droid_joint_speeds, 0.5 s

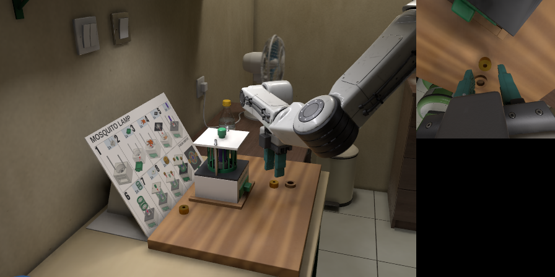R joints -24 49 101 101 -48 -89 -102, 611 -250 845, 0 0 -100, 36 -93 0, 42. Torso joints 546. Base. Camera 857 764 1359, -5 -93 -37, -100 6 -3

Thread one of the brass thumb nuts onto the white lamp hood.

[-0.01, -0.07, 0.10, -0.17, 0.08, 0.17, 0.07, 0.56, 0.001, 0.000, 0.000, 0.000]
